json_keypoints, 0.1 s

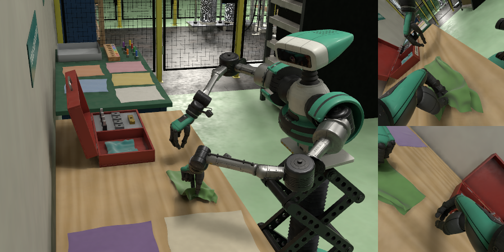R 517 -194 83, 1 0 -100, 99 16 1, 3, tips 14 37 125, 24 56 125, 6 56 126, -10 41 66, -22 39 60. L 529 78 34, -1 -1 -100, 2 100 -1, 0, tips 16 -29 124, 23 -45 124, 6 -44 124, -10 -43 56, -22 -42 51. Base. Camera 977 1469 951, -26 -87 -41, -96 28 2
{"right": {"points": [516.4, -193.7, 203.2, 505.7, -196.0, 83.1, 528.8, -192.2, 83.3], "thumb": [14.4, 37.5, 124.8], "index": [23.9, 55.9, 125.2], "middle": [6.1, 56.0, 125.6], "ring": [-9.7, 40.7, 66.2], "little": [-21.6, 38.7, 59.6]}, "left": {"points": [529.4, 79.1, 153.7, 529.0, 87.9, 33.6, 528.6, 67.6, 33.8], "thumb": [16.1, -28.9, 123.7], "index": [23.5, -44.8, 123.8], "middle": [5.9, -43.7, 123.7], "ring": [-9.9, -43.3, 55.7], "little": [-21.6, -41.6, 50.8]}, "base": [0.0, 0.0, 0.000]}

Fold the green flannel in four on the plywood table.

{"right": {"points": [516.3, -193.8, 202.9, 505.7, -196.0, 82.9, 528.8, -192.2, 83.0], "thumb": [14.6, 37.5, 124.8], "middle": [6.1, 55.9, 125.6], "ring": [-9.7, 40.7, 66.3], "little": [-21.5, 38.7, 59.5]}, "left": {"points": [529.9, 76.0, 167.3, 528.9, 84.7, 47.2, 528.6, 64.7, 47.4], "thumb": [18.7, -63.0, 109.5], "index": [18.0, -31.2, 116.3], "middle": [3.4, -31.2, 115.4], "ring": [-10.1, -43.6, 55.5], "little": [-21.0, -41.1, 51.1]}, "base": [-0.1, 0.0, 0.000]}
